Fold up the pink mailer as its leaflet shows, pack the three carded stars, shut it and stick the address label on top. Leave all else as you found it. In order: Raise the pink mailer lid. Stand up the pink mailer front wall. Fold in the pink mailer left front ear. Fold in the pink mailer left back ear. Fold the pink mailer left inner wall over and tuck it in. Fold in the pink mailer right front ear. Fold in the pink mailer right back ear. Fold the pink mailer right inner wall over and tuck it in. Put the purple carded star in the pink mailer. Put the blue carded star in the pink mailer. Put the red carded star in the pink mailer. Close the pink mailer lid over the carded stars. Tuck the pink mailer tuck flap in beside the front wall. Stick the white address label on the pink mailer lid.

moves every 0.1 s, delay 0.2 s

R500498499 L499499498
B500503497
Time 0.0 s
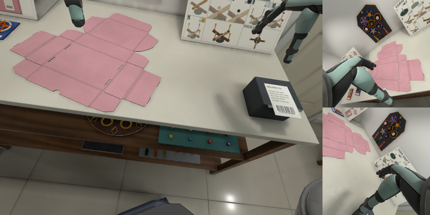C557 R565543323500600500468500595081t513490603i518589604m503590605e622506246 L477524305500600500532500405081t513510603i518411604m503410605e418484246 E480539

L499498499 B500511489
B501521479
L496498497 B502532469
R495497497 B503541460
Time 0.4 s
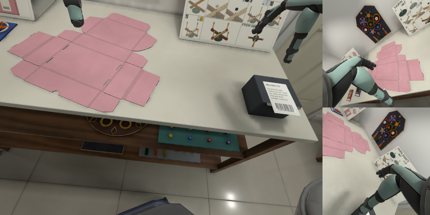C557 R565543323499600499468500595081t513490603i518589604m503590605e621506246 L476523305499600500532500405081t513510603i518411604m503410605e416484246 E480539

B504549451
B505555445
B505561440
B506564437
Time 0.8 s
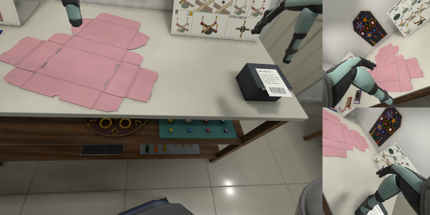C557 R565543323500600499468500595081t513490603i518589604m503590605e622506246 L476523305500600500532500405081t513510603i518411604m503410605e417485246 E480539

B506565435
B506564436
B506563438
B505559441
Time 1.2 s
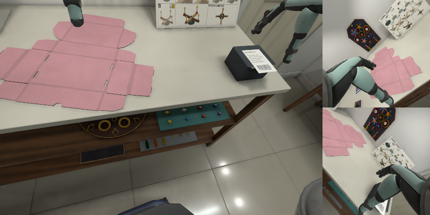C557 R565543323500600500468500595081t513490603i518589604m503590605e625506250 L476523305500600500532500405081t513510603i518411604m503410605e420484245 E480539

B504553447
B504546454
B503538463
B502529472
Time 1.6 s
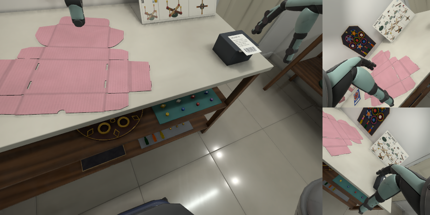C557 R565543323500600500468500595081t513490603i518589604m503590605e625506249 L477523306500600500532500405081t513510603i518411604m503410605e420484246 E480539

B501518482
B500507492
hold
hold
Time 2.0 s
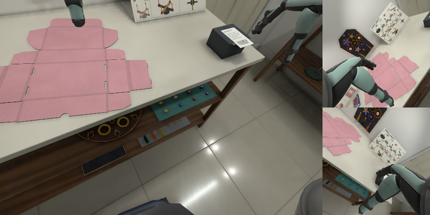C557 R565543323500600500468500595081t513490603i518589604m503590605e624506246 L477524305500600500532500405081t513510603i518411604m503410605e419484247 E480539

hold
hold
hold
hold
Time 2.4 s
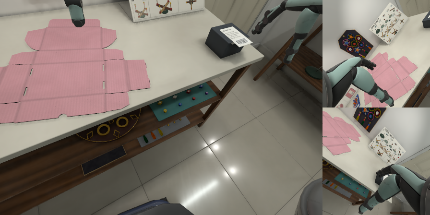C557 R565543323500600499468500595081t513490603i518589604m503590605e622506246 L476523305500600500532500405081t513510603i518411604m503410605e418484246 E480539

hold
hold
hold
L499498498
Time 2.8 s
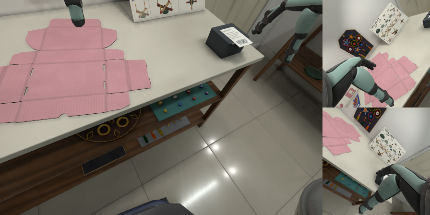C557 R565543323500600499468500595081t513490603i518589604m503590605e622506246 L477523305500600500532500405081t513510603i518411604m503410605e418484246 E480539

R499493497e498491499 L499493497e502494497
R500484496501500500500e496477495 L500484496501500500500e504483492
R501476496e497468495 L501476495e506475490
R501472496e498467499 L500473495e507473491
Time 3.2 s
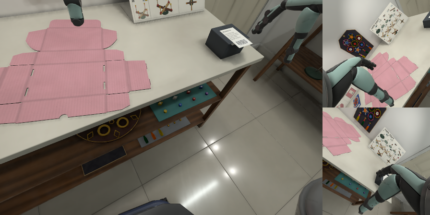C557 R565543323500600499468500595081t513490603i518589604m503590605e622506245 L476523306500600500532500405081t513510603i518411604m503410605e418485246 E480539

R500473498e499470502 L500474498e506475492
R499477500e501474504 L499477500e505478495
R499481501e502477504 L498481501e504479496
R499481500e503479504 L499481500e504479496
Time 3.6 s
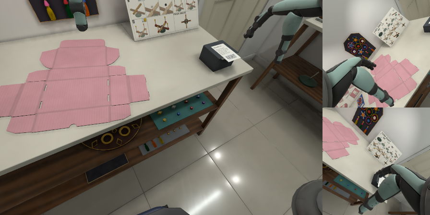C553 R562544331500600500468500595081t513490603i518589604m503590605e618503253 L473525313499600501533501405081t513510603i518411604m503410605e419485248 E480539

R499480499e503480505 L499480499e504480497
R499480499e502480505 L499481499e504481497
R499484499e502482506 L499485500e503483499
R499490500500500500500e503484508 L498491501e502485501
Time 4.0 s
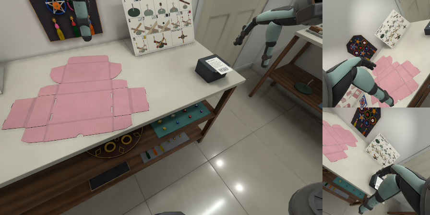C551 R560548337500600500467500594081t513490603i518589604m503590605e617506259 L471528318500600501533501406081t513510603i518411604m503410605e418488251 E480539

R499497501e501491506 L498497502
Re499498504
L499500499499500500500
R499496499500500500500
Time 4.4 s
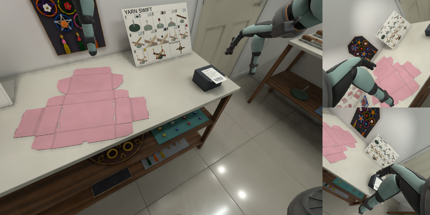C549 R558553342500600500467500594081t513490603i518589604m503590605e616507266 L469534324500600500533501406081t513510603i518411604m503410605e417490255 E480539

hold
Le498505504
L500498498e492516512
Le488526520
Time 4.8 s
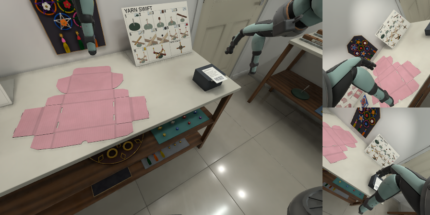C549 R558553342499600499467500594081t513490603i518589604m503590605e616507265 L469533323499600500533500406081t513510603i518411604m503410605e417490255 E480539

Le489531523
Le492531522
Le495533522
Le498533521
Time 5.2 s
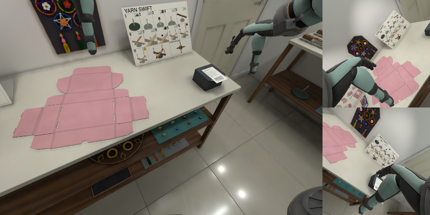C549 R558553342500600499467501594081t513490603i518589604m503590605e616507265 L469533323500600500533500406081t513510603i518411604m503410605e413502264 E480539

Le501531519
hold
hold
hold
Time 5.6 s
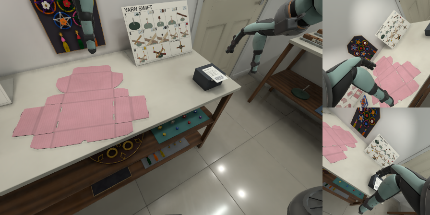C549 R558552342500600499467500594081t513490603i518589604m503590605e616507265 L469533323500600500533500406081t513510603i518411604m503410605e413512270 E480539

hold
Re504506506 L499498498
Re509516510
Re510521512
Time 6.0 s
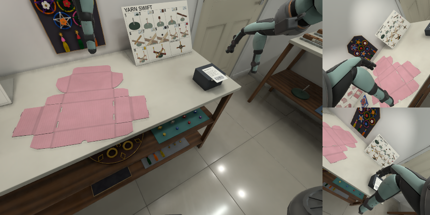C549 R558552342500600499467500594081t513490603i518589604m503590605e616507265 L469533323500600500533500406081t513510603i518411604m503410605e413512271 E480539

Re508520512
Re507517511
Re505514510
hold
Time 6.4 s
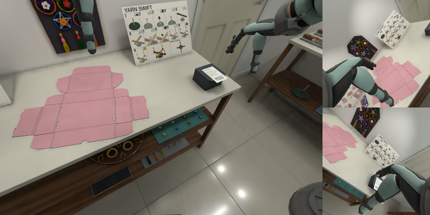C549 R558552342499600499467500594081t513490603i518589604m503590605e619514268 L469533323499600500533500406081t513510603i518411604m503410605e413513270 E480539

Re501507506
hold
hold
hold
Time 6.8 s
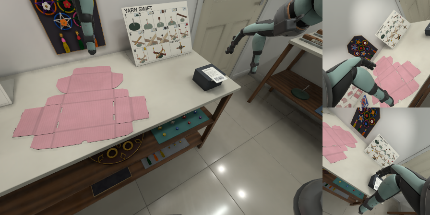C549 R558552342500600499467500594081t513490603i518589604m503590605e621518271 L469533323500600500533500406081t513510603i518411604m503410605e413513270 E480539

R485512504 L484513502500502500500e486522503
R470526511500499500500 L468528507500503500500
R463532515499499499500 L461535511499503499500
R463531515499499499500 L462534511499504499500
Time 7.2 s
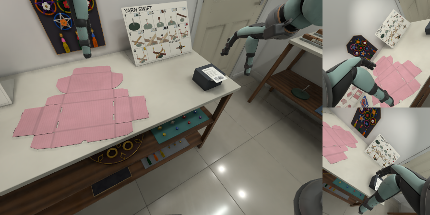C549 R551558345500600499466501594081t513490603i518589604m503590605e619523280 L462539325500600500531500405081t513510603i518411604m503410605e406521271 E480539

R465531513500499500500 L464533508500504500500
R467530511500499500500 L465532507500503501500e479544491
R467530511500499500500 L465532507500503500500
R466531512500499500500 L464534508499504500500
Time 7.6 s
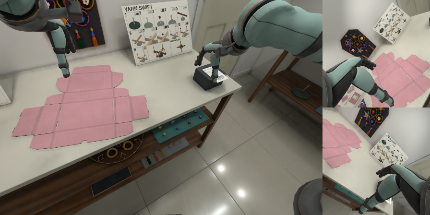C549 R536573351501600497465503594081t513490603i518589604m503590605e612537298 L447554329500600499525499403081t513510603i518411604m503410605e396539267 E480539

R465532513500498500500 L463535509499504500500
R465532514 L463534510500503500500
R466531513500499500500 L464533509500503500500
R466531513 L464532509500503500500
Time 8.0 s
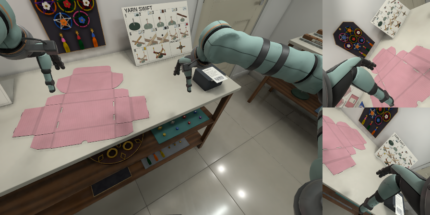C549 R521588357501600496463504593081t513490603i518589604m503590605e599550310 L431570334501600498520498402081t513510603i518411604m503410605e389555261 E480539

R467531513500499499500 L465532509500504500500
R466531513 L465533509500504500500
R466531514500499500500 L464533509500503500500
R467532514 L464533509500503501500
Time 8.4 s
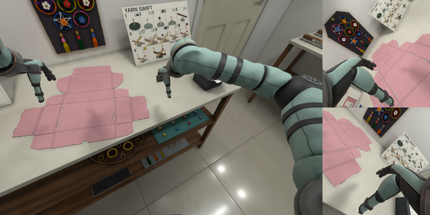C549 R506602364502600495462505592081t513490603i518589604m503590605e584561318 L415586339501600497514497401081t513510603i518411604m503410605e386566255 E480539

R467532514500498500500 L465533509500504501500
R467531514 L465533509500504500500
R467531514 L465533509500503500500
R470529512501499500500 L465532510500503500500
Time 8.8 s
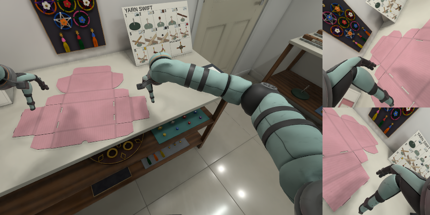C549 R491617370503600494460507591081t513490603i518589604m503590605e567571320 L399601344501600496509495400081t513510603i518411604m503410605e387573251 E480539

R482517507 L466533510500504500500
L466532510500504501500
L466531510500503501500
R503498500 L469528510500503501500
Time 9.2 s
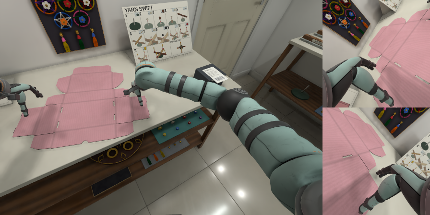C549 R482626374503600494459507591081t513490603i518589604m503590605e557574320 L385615348501600495504494400081t513510603i518411604m503410605e390576253 E480539

L483516505
L496503501
hold
hold
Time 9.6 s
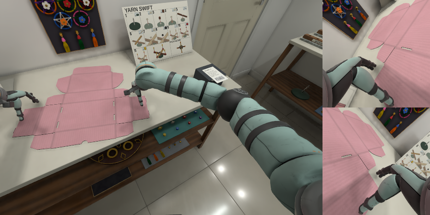C549 R482626374503600495459506591081t513490603i518589604m503590605e557575319 L373626351500600494500494400081t513510603i518411604m503410605e397574262 E480539

hold
L502498498
R501498499
R501497499
hold
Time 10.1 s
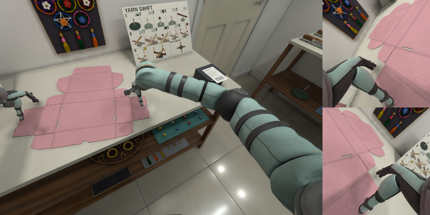C549 R482626374503600495459506591081t513490603i518589604m503590605e557575320 L374626351500600494501494400081t513510603i518411604m503410605e397574262 E480539

hold
hold
R501503499 L502502498
R500507499 L501507498
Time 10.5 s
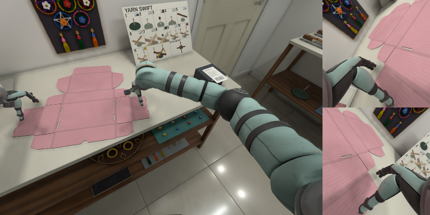C549 R482625374503600495459506591081t513490603i518589604m503590605e557574320 L374626351500600494501494400081t513510603i518411604m503410605e397574262 E480539

R500509500 L501509498
R500509500 L501508498
R500505499 L501505497
hold
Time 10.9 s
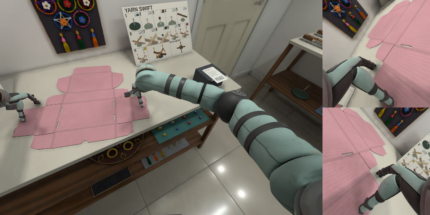C549 R482629374503600495459506591081t513490603i518589604m503590605e556576319 L373629352500600495501495400081t513510603i518411604m503411605e398575263 E480539

R500501500499500500500
R500501500
R500502500
R500503501 L501503497m500499501
R500504501498500500500 L501502496
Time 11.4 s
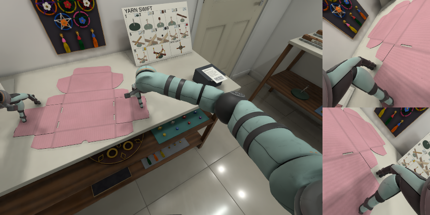C549 R481629375502600495459505591081t513490603i518589604m503590605e555577320 L373629353500600496501496400081t513510603i518411604m503411604e398575264 E480539

R501504496 L502501492
R504504489498499499500m501501501e507500500 L504502487
R513504484498493499500e519499500 L509502481498498499500m501503502
R521503481497487499500m501494503 L514501475498496499500m501506503
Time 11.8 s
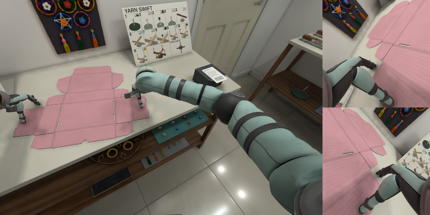C549 R482630373502600496459505591081t513490603i518589604m503595604e557577319 L374629350500600496501496400081t513510603i518411604m503405604e395578259 E480539

R525502479497485499500m501490503 L517501472498495500500m501509503
R526502480498485499500m500487504 L518501473498495499500m501511503
R525502481498485499500m500486503 L517502474498495499500m501512502
R523503483497486499500m500486503 L516502474498495499500m501511502
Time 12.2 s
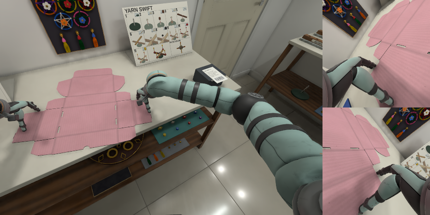C549 R490630367503600496443505582081t513490603i518590604m504598604e568576319 L379629341500600496507496400081t513510603i518411604m503404605e389583248 E480539

R515503489497491499500m500486503 L516502474498495499500m501511501
Rm500486502 L516502474498495499500
Rm500486502 L516502474497495499500m501508501
Rm500486502 L517502475498495499500
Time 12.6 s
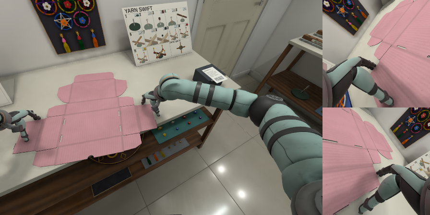C549 R497630362503600497430505571081t513490603i518590604m504593605e579575316 L386629330500600497515497401081t513510603i518410604m503411605e384586236 E480539

L517503475498496499500
L517502475498496499500
Rm499489502 L516502475497495499500m501506501
L516503475497495499500
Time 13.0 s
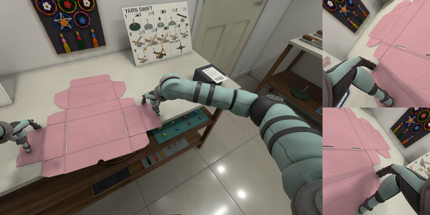C549 R497630362503600496430505571081t513490603i518590604m504589605e579575316 L393629319501600497523497403081t513510603i518410604m504412605e381588225 E480539

L517503474498495499500m500505501
L517503474498495499500
L516502475498495499500
Rm500491502 L515502477497495499500
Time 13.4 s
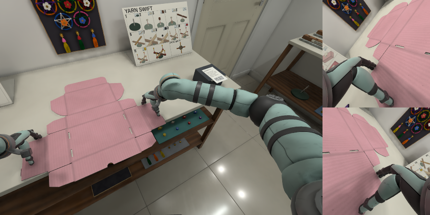C549 R497629362503600496430505571081t513490603i518590604m503588605e579575316 L399629309501600497530497405081t513511603i518410604m504411605e380589219 E480539

L510502485i500501500
Li500502501
L502503498
Rm500491502 L502503498
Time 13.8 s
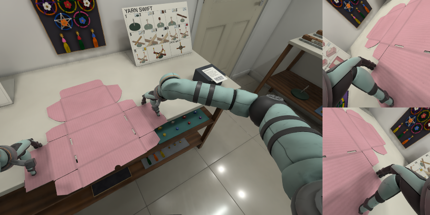C549 R497629362503600496430505571081t513489603i518590604m503589605e579575316 L404629302502600496535496406081t513511603i518411604m504411605e380589214 E480539

Rm500492502 Lm500505502 E502500
E519496
E545491
E569486
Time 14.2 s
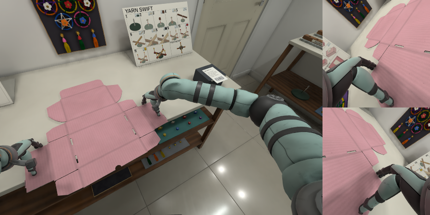C549 R500629362503600496431505573081t513489603i518589604m503589606e581575315 L405629304502600496533496406081t513511603i518411604m503410605e379589217 E481539

Rm500492502 E574485
Rm500493502 Lm501506501 E556489
hold
Rm500493501
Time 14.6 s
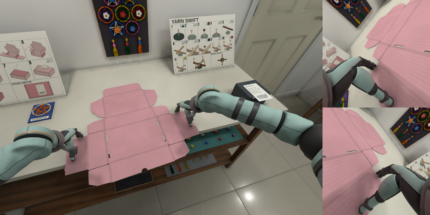C546 R536630356502600496454505589081t513489603i518589604m503589606e601576289 L430630327500600496505496400081t513511603i518411604m503410605e381590250 E497536

hold
Rm500494501
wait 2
R498493493500497497500 L499498508500498493500i501500500
R493484488503494495500 L497493519503496486500
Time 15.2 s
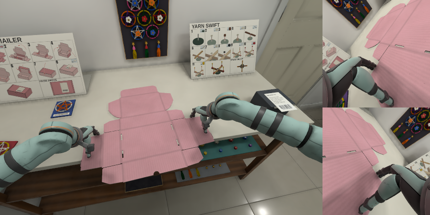C546 R542631354502600496458505591081t513489603i518589604m504589605e604576284 L434630330500600496501496400081t513511603i518411604m503410605e382591255 E500535

R488485483507492494500m500501500 L495489523504495483500i500499500
R485492478510490493500m500505499 L494486523505494483500m500497500
R484495476511488492500m500506499 L494486522506494484500m500495499
R485496476511488492500m500504499 L495488523506495484500
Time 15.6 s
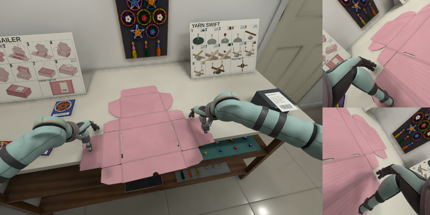C546 R538626348509599504450501586081t513489603i518589604m503584607e606575282 L433627337520598501507499400081t513511603i518411604m504416606e381591253 E500535

R485498476510488492500 L495490523506495484500
R484498477510489492500 L495491523506494484500
R485497477511489493500 L495493523506494484500m499499500
R485497477511488493500 L495494523506495484500
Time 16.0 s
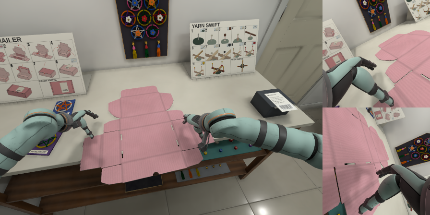C546 R531625339519595523434495575081t513489603i518589604m503589605e606578281 L431622349543589511516505401081t513511603i518412605m504411605e383593254 E500535

R485496478511488492500 L495496523506495484500
R485496477511489492500 L495498523506494484500
R485497477511489493500 L495500524506494484500e517514509
R485498478511488493500e493507502 L496501524506494484500
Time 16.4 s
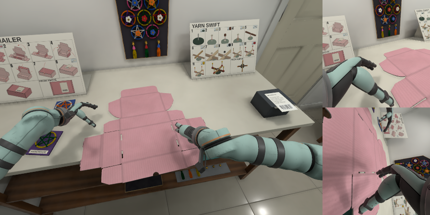C546 R526624331524588541423491563081t513489603i518589604m503589605e605581280 L430620358561577521524508403081t513511603i518412605m503410605e386596256 E500535

R485499478511488492500e492507502 L496502524506494484500
R486501478511489492500e491509500 L496503524506494484500
R486503478511489492500 L497504523506494484500
R487505477511489492500 L498507521506495485500
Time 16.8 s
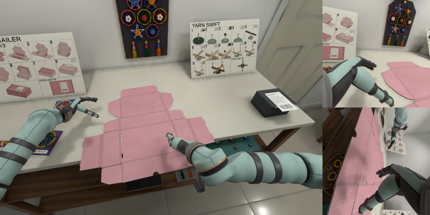C546 R518622321524575562411492545081t513489603i518589604m503589605e601586280 L428620371577554534535508407081t513511603i518412605m503410606e396601262 E500535

R487507477511488493500 L502517517504496491500
R488509479510489493500 L505524512501498497500
R491511483508492494500 L505516506
R494514489505494496500
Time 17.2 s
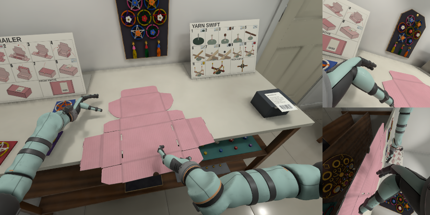C546 R512624313521562576405496529081t513489603i518589604m503589605e599590279 L427625380583538541542507409081t513511603i518412605m503410606e406605267 E500535

R497517494 L501499499
R500517497e498503499 L502498499
R501510499500500500500 L512499502
L522500506
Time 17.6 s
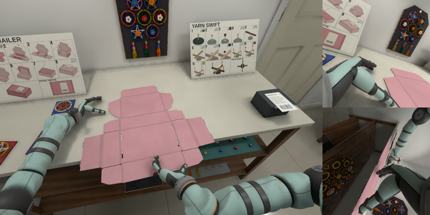C546 R509632308517554582402500520081t513489603i517589604m503589605e596595277 L428629382583537542542507410081t513511603i518412605m503410606e410605270 E500535

L524500507
R500497500 L521499506
R498487504i502499500 L513497503
R495478510502500499500
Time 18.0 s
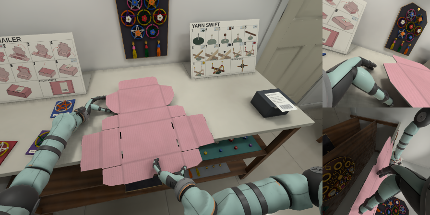C546 R509633308517554582402500520081t513489603i517590604m503589605e596595277 L437630384583537542542507410081t513511603i518412605m503410606e414605273 E500535

R486482522504500496500i501500500
R477490532506500493500i499501500e472491523
R473493537508499492500e467490524
R474495536508499493500e468490520
